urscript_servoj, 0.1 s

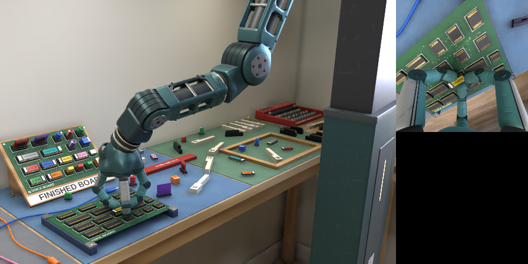R joints -73 18 63 -35 -62 -116, 253 389 22, -2 -5 -100, -94 -34 3, 16, tips 0 -19 136, 12 7 135, -14 8 136. Torso joints 811. Base. Camera -404 1022 469, 57 -77 -28, -80 -60 2
servoj([-1.2817, 0.3128, 1.1035, -0.6145, -1.0901, -2.0232])
rq_move(228)
set_thumb([0.000, -0.019, 0.136])
set_index([0.012, 0.007, 0.135])
set_middle([-0.014, 0.008, 0.136])
set_torso([0.811])
set_base([0.000, 0.000, 0.0000])

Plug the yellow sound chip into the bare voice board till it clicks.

rq_move(227)
set_thumb([0.000, -0.020, 0.136])
set_index([0.013, 0.007, 0.135])
set_middle([-0.015, 0.008, 0.136])
set_base([0.000, 0.000, 0.0001])
